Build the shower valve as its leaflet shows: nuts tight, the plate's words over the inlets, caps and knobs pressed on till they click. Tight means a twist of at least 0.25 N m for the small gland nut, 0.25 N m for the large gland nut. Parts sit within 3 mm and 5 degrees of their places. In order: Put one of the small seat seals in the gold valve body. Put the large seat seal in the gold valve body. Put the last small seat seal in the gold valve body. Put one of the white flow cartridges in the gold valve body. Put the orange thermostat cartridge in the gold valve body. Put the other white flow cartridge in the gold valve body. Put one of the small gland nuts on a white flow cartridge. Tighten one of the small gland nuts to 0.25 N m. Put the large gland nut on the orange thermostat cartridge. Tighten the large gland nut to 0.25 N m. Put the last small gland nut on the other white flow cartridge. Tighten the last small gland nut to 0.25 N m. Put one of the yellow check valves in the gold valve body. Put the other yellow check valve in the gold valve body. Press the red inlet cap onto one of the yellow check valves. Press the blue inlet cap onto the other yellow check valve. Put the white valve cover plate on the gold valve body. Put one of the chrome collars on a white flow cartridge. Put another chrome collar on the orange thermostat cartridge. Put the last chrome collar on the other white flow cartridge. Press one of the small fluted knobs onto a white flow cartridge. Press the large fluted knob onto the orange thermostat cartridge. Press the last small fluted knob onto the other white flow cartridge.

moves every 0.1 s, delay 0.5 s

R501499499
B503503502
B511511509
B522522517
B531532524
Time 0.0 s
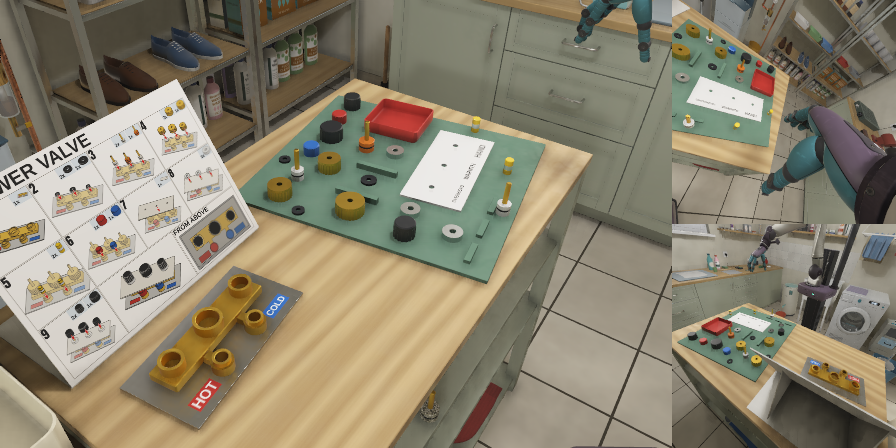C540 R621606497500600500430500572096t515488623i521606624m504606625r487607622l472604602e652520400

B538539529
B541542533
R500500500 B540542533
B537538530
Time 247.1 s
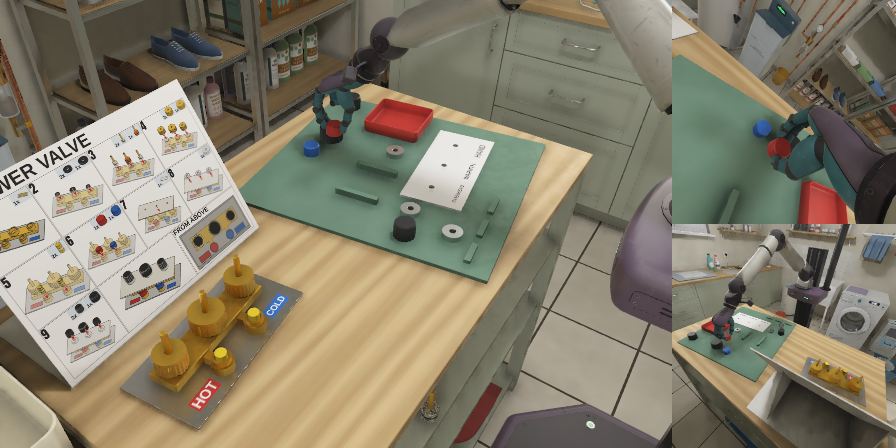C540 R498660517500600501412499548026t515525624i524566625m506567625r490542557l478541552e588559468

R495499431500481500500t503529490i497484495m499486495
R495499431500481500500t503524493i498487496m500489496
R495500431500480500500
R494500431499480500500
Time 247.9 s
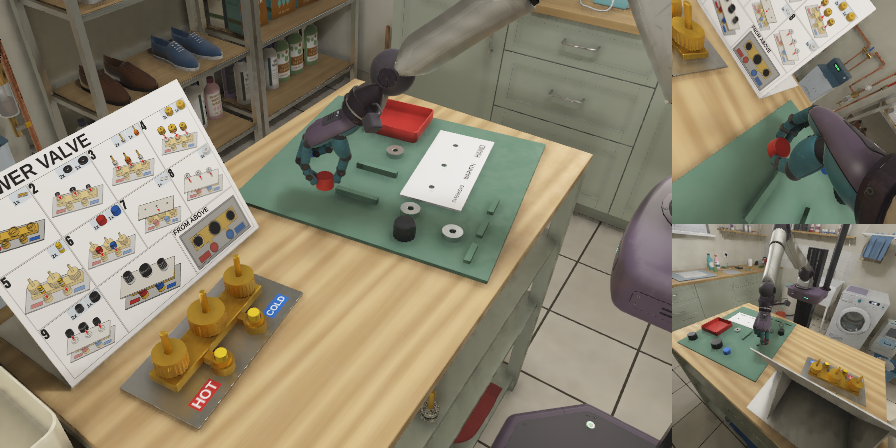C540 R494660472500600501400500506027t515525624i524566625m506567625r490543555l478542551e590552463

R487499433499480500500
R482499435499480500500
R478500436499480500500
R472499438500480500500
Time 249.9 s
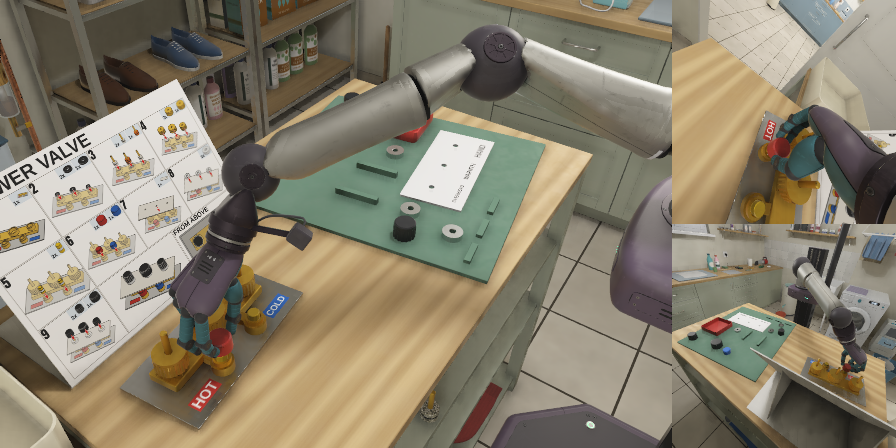C540 R460662381500600500442500419027t515525624i523566625m506567625r490543555l478542551e553585435

R500515500
R501514500
R501512500
R502510500
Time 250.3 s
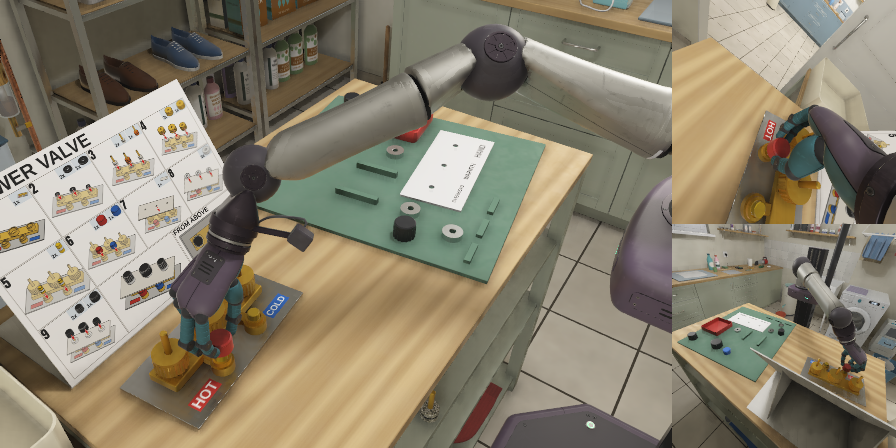C540 R459663380500600500442500419027t515525624i524566625m506567625r490543555l478542551e553587434

R502509500
Rt503528490i498486495m499488495
Rt504531489i498484495m499486495
R501507501t504535487i497483494m499485494
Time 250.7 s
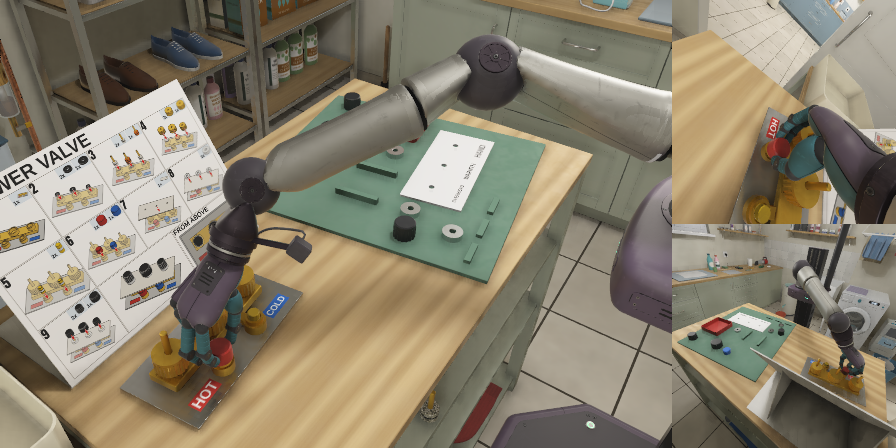C540 R459668380500600500442500419027t515525624i524566625m506567625r490543555l478542551e552589434

hold
hold
R502502501
R502497501
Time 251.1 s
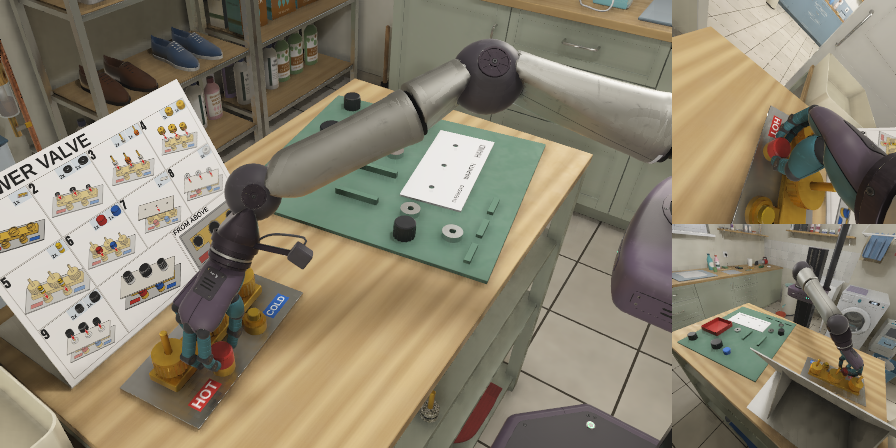C540 R459670380499600500442499419027t515524624i524565625m506566624r490543555l478542551e552590434

R501496501
hold
hold
R501498501t502527491i498487496m501489496
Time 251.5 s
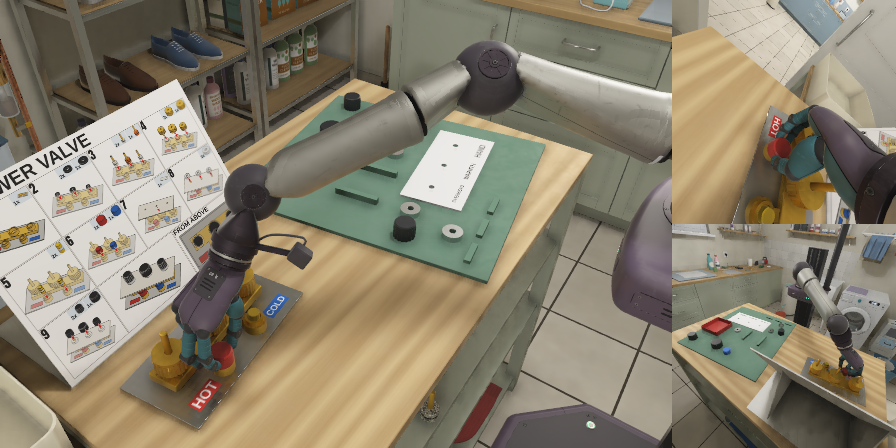C540 R459670380499600500442500419026t516524624i524565625m505566624r490543555l478542551e551591434

R501499501t501509498i499495499m500496499
Rt500499500i500501500m500501500
R502497501t500497500i500503500m499503500
R505485505500501500500t500495500i500505500m499504500e505492508
R511473512500502500500t500492500i500510500m500510500r500498504l500499504
R523473526500506500500t500494500i500510500m501510500r500499503l500499503
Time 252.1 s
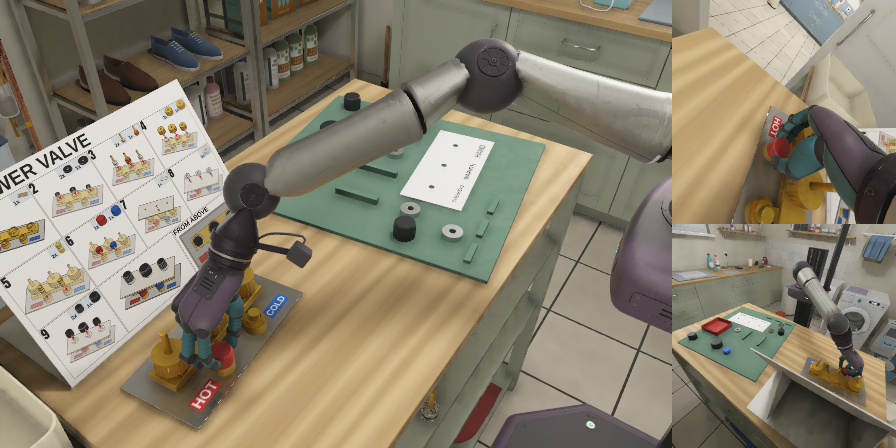C540 R459669380500600500442500419027t515524624i524565625m506566624r490543555l478542551e552590434

R535484539500509500500t500497500i500506500m501505500r500498507l501498506
R543495548500511500500i500501500r500499504l501500503
R544500552500511500500t500501500m501498500l500500503
R541501555500511500500r500500502l500500502
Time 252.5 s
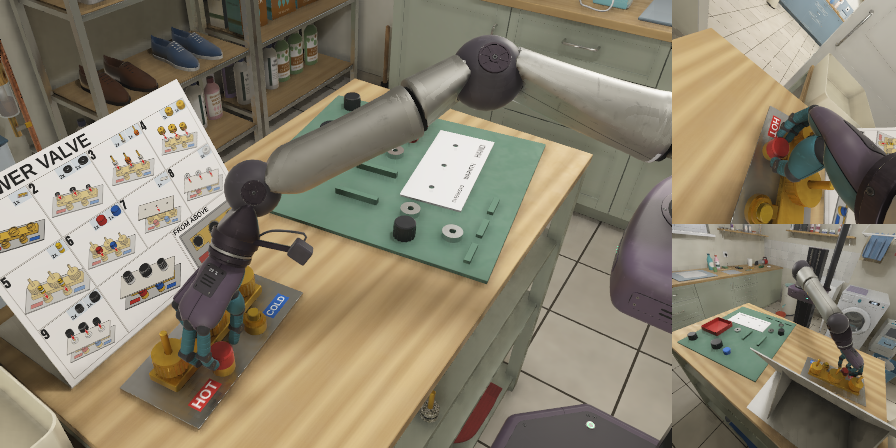C540 R460665382500600500441500419038t515519624i524572625m505572625r490542556l478541552e553587436

R536501557500511499500
R530500560500512499500r500500502
R524500563500512499500r500500502l500500501
R517500565500512500500
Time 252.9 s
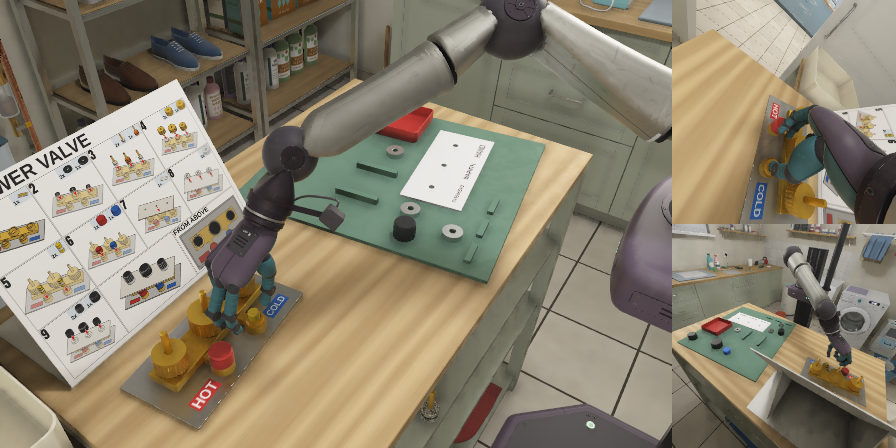C540 R472662397499600500432500427047t515516624i524578625m506577625r490541562l478540557e564573450

R511501567500511500500r500500502
R506500567500511500500l501499501
R504500567500511500500
R502500567500511500500
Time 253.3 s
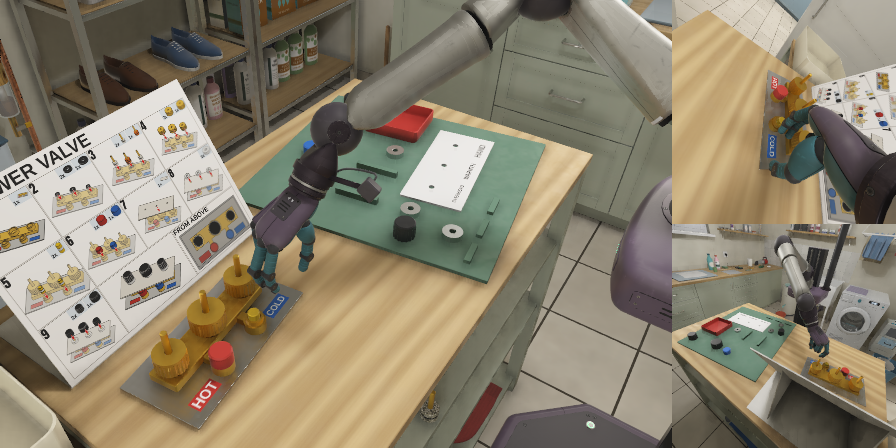C540 R482662415500600500424500436046t515517624i524577625m507577625r490540564l478540558e573568459

R502501567500511500500
R502500568500511500500
R502500568500511500500e513516517
R502500567500511500500
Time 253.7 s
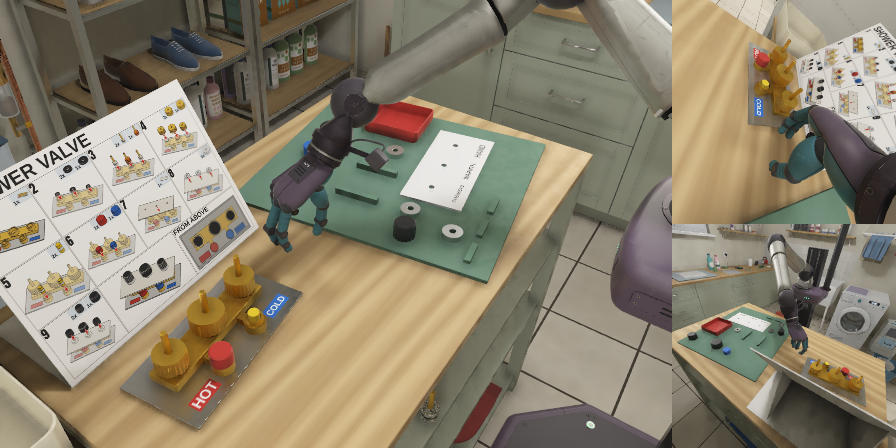C540 R485662441500600500414500448046t515517624i524577625m507577625r490540566l479539560e584567470

R502500567500512500500
R502500567500512500500
R502500567501511500500
R502501567501511500500
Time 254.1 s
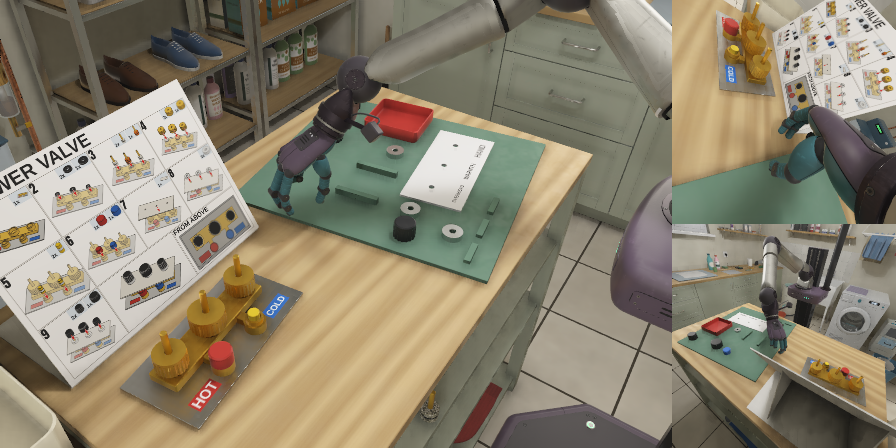C540 R486663462500600500409500459046t515517624i524577625m507577625r490540566l479539560e588570475

R502500567501511500500
R502500567500511501500
R502501564500511501500
R502504552500509500500
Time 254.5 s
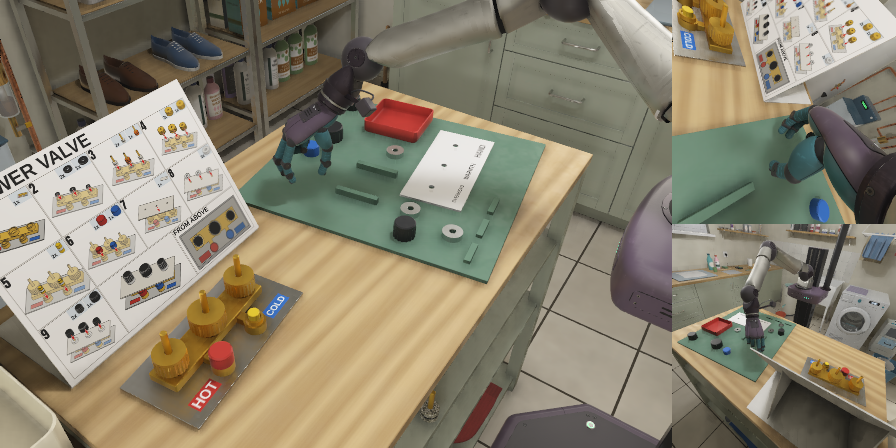C540 R486663485500600500404500472046t515517624i524577625m507577625r490540566l479539560e591576479

R502505537501507500500
R501504520
hold
hold
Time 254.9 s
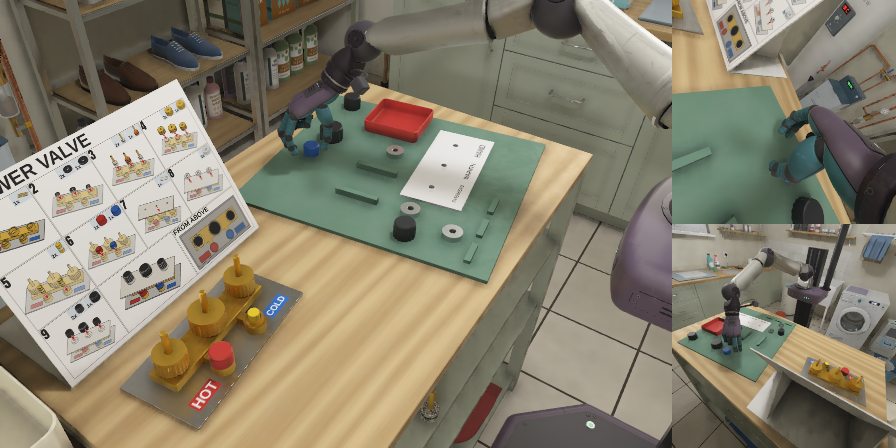C540 R486663509500600500401500484046t515517624i524577625m507577625r490540566l479539560e590584482

hold
hold
R502507499
R504515499
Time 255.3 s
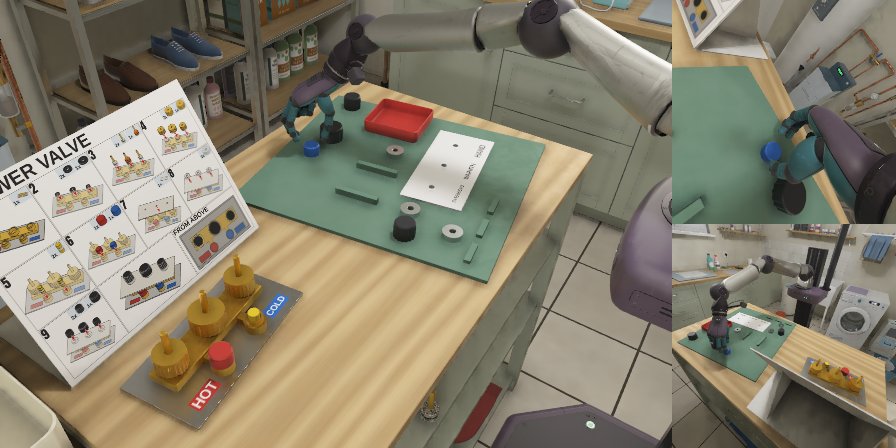C540 R486665521500600500400500492046t515517624i524577625m507577625r490540566l479539560e587592482

R504520499
R503517499
R501510499500500500500
R501504499
hold
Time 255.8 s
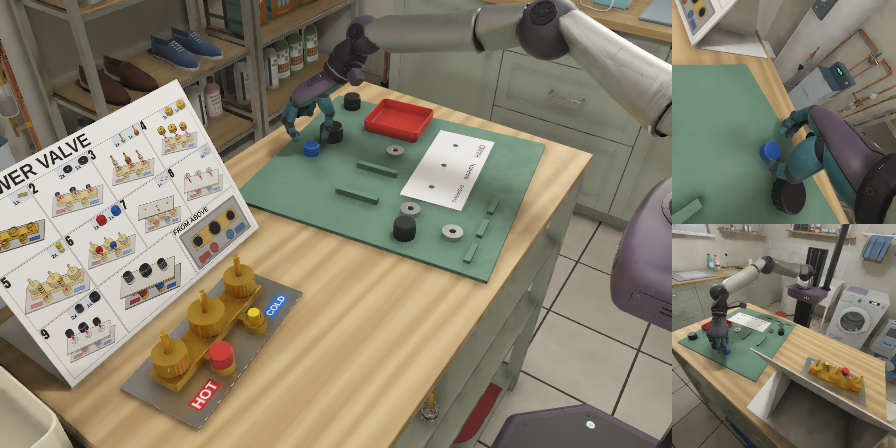C540 R486666522500600501400500492046t515517624i524577625m507577625r490540566l479539560e587593482

hold
hold
R501500500t500505500i500495500m500496500
hold
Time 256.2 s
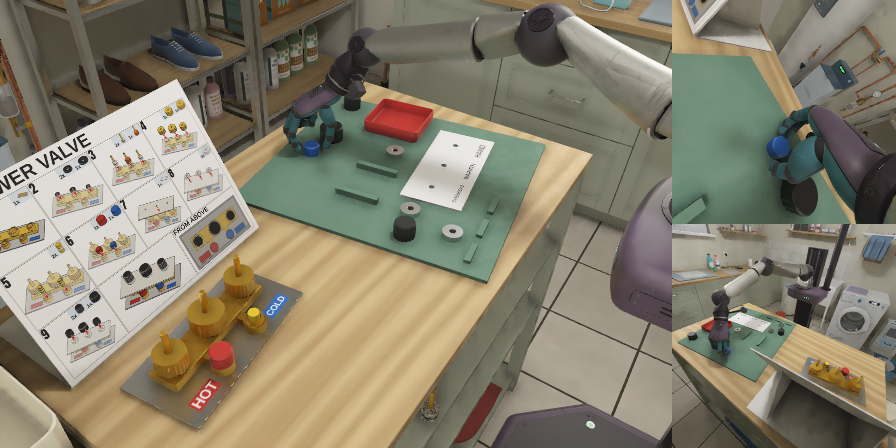C540 R487672522500600500400500492046t515517624i524577625m507577625r490540566l479539560e587596482

Ri500495500m500496500
Rt500503500i500495500m500496500
Rt500503500i500495500m500496500
R501500499t500503500i500495500m500496500
Rt500504500i500495500m500496500
Rt500499500i500499500m500496500
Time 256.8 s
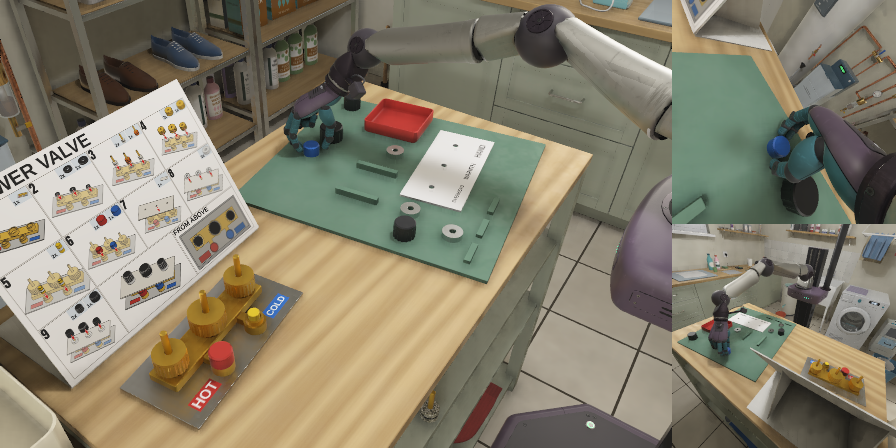C540 R487672522500600500400500492039t515520624i524574625m507574625r490540566l479539560e586596482

Rt500507499i499496499m500498499r500500499l500500499
R501498497t501521494i498490497m499492497r500500497l500500498
R501493487500497500500t503534488i498484495m499487495l501500497
R500486474500494500500t504535486i498482494m499485494r500500497
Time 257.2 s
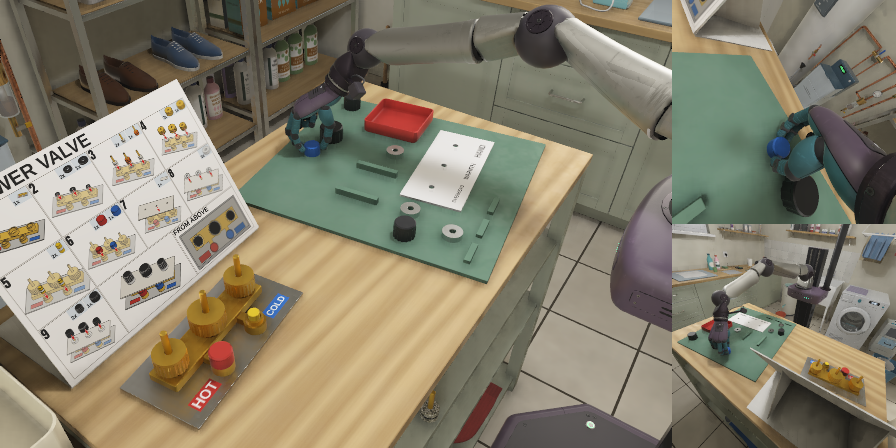C540 R487672522500600500400500492031t515523624i524568626m506569625r490540566l479539560e586596482

R499485457500491500500t504535486i498481493m500483493r500500497l501501497
R498488444500488500500t504534487e509476500
R498493436500486500500r500500497l500500498
R498494435499486500500r500500497l500500498
R498494435499486500500
